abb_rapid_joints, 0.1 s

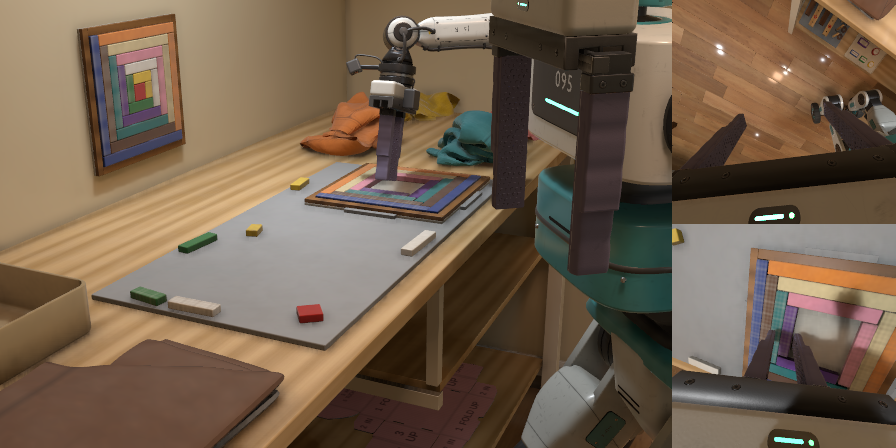R joints 84 121 -86 113 -72 81 27, 248 -514 59, 17 24 -96, -56 -77 -29, 30. L joints -4 125 21 89 126 -103 12, 369 449 301, 0 0 -100, 0 -100 0, 128. Torso joints 274. Base. Camera 620 998 507, -17 -93 -33, -98 19 -2
T_ROB_R: MoveAbsJ [84.3,120.7,-85.6,113.4,-72.4,80.7,27.4], vmax, fine, tool0;
T_ROB_R: g_MoveTo 29.7;
T_ROB_L: MoveAbsJ [-4.4,124.8,21.1,89.2,125.6,-103.3,11.5], vmax, fine, tool0;
T_ROB_L: g_MoveTo 128.0;
Set_torso [273.8];
Set_base [0.0,0.0,0.0];

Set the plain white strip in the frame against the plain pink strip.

T_ROB_R: MoveAbsJ [83.3,118.0,-83.3,115.2,-72.2,84.1,25.7], vmax, fine, tool0;
